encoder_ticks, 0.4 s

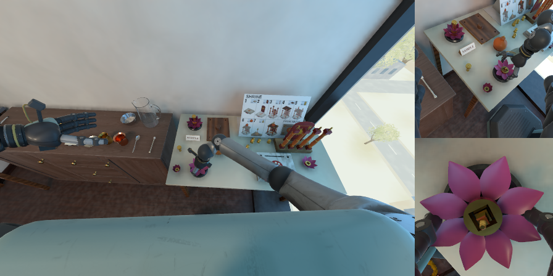R joints 31 11 -58 79 -65 -54 155, 455 39 50, 12 18 -98, 83 -56 0, 87, tips 0 -55 145, 23 86 140, 0 49 147, -23 87 140. L joints -38 62 60 122 -70 29 157, 424 370 463, 50 -69 -52, -75 -65 15, 126, tips 0 76 145, 23 -74 147, 0 -74 147, -23 -74 147. Torso joints 923. Base. Camera 125 1 838, 56 -2 -83, -3 -100 0
2405,2174,1387,2946,1308,1430,3808,87,0,-55,145,23,86,140,0,49,147,-23,87,140,1618,2752,2730,3438,1246,2373,3833,126,0,76,145,23,-74,147,0,-74,147,-23,-74,147,923,0,0,2048

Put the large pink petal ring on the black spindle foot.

2403,2174,1377,2932,1337,1438,3786,72,0,-51,145,23,86,140,0,43,147,-23,87,141,1618,2752,2730,3438,1246,2373,3833,126,0,76,145,23,-74,147,0,-74,147,-23,-74,147,923,0,0,2048
